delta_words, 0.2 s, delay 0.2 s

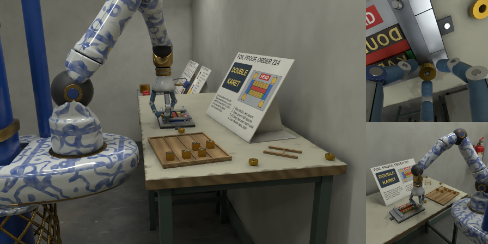R -76 309 1254, 0 100 -1, -68 0 -73, 32, tips 0 -24 146, 21 12 146, -21 12 147. Base. Camera 359, 0 26 96, 100 2 0

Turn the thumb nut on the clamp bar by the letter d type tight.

R near 1 cw 5 close 23t500508501i494496501m507496500 B500500500
